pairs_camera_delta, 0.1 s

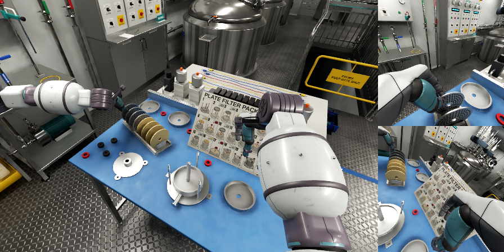R 200 65 702, -2 80 60, -2 -60 80, 60, tips 21 15 153, 30 96 155, 6 94 154. L -362 -99 1061, 34 40 85, 68 51 -52, 0, tips 21 -49 153, 29 -67 154, 5 -67 155. Base. Camera 773, 2 -73 -68

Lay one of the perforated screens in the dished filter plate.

R: position x=+0 y=+0 z=+0 grip=-18 thumb thumb_x=+0 thumb_y=+10 thumb_z=+0 index index_x=+0 index_y=-11 index_z=+0 middle middle_x=+0 middle_y=-11 middle_z=+0 | L: position x=+0 y=+0 z=+0 rotation rx=+0.0 ry=+0.0 rz=-0.1 grip=+1 thumb thumb_x=+2 thumb_y=-17 thumb_z=-6 index index_x=+0 index_y=+9 index_z=-4 middle middle_x=+1 middle_y=+7 middle_z=-3 | base forward=+0 left=+0 turn_left=+0.0
